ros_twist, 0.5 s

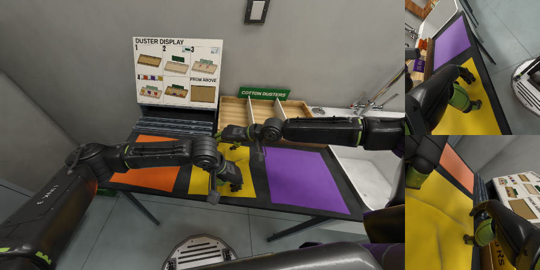R 479 -167 14, 27 11 -96, 42 88 23, 50, tips 15 15 124, 24 80 125, 6 79 125, -10 40 66, -21 39 59. L 294 -118 12, 5 15 -99, 7 98 16, 50, tips 15 -14 124, 23 -79 125, 6 -79 126, -10 -40 67, -21 -39 60. Base. Head -8 47. Camera 100 -13 508, 68 -9 -73, -14 -99 0

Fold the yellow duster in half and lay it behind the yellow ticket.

right_twist: {linear: {x: 0.004, y: 0.015, z: 0.001}, angular: {x: 0.00, y: 0.00, z: 0.00}}
right_gripper: {position: 0.051}
right_thumb: {thumb_x: 0.000, thumb_y: 0.000, thumb_z: 0.000}
right_index: {index_x: 0.000, index_y: 0.000, index_z: 0.000}
right_middle: {middle_x: 0.000, middle_y: 0.000, middle_z: 0.000}
right_ring: {ring_x: 0.000, ring_y: 0.000, ring_z: 0.000}
right_little: {little_x: 0.000, little_y: 0.000, little_z: 0.000}
left_twist: {linear: {x: 0.004, y: 0.013, z: -0.003}, angular: {x: 0.00, y: 0.00, z: 0.00}}
left_gripper: {position: 0.051}
left_thumb: {thumb_x: 0.000, thumb_y: 0.000, thumb_z: 0.000}
left_index: {index_x: 0.000, index_y: 0.000, index_z: 0.000}
left_middle: {middle_x: 0.000, middle_y: -0.001, middle_z: -0.002}
left_ring: {ring_x: 0.000, ring_y: 0.000, ring_z: 0.000}
left_little: {little_x: 0.000, little_y: 0.000, little_z: 0.000}
cmd_vel: {linear: {x: 0.000, y: 0.000}, angular: {z: 0.000}}
head: {pan: 0.00, tilt: 0.00}
